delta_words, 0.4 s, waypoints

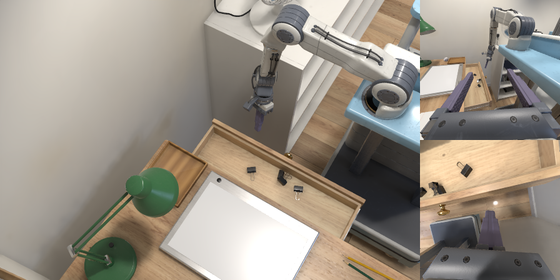R 104 1564 837, -9 95 -31, -64 18 74, 0. L 554 1217 395, -65 18 74, 73 -13 67, 80. Camera 1630, -4 89 45, 100 5 0

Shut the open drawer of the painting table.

R right 59 down 44 near 56 tipnear 14 ccw 17 tipleft 4 L right 0
